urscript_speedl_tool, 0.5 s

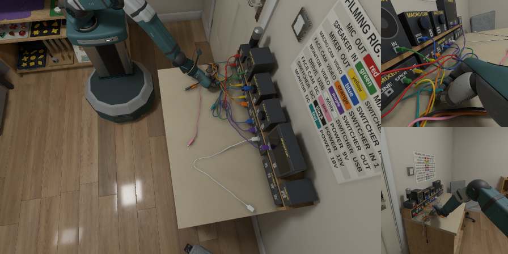R 176 977 653, 77 59 23, 29 0 -96, 0, tips 16 35 124, 16 56 125, 7 45 63. Base. Camera 996, 3 92 38, 100 -4 0

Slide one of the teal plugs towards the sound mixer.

speedl(in_tool([-0.004, 0.001, 0.006, 0.00, 0.00, 0.00]), a=5)
rq_move(255)
set_thumb([0.000, 0.000, 0.000])
set_index([0.000, 0.000, 0.000])
set_middle([0.000, 0.000, 0.000])
set_base([0.000, 0.000, 0.000])
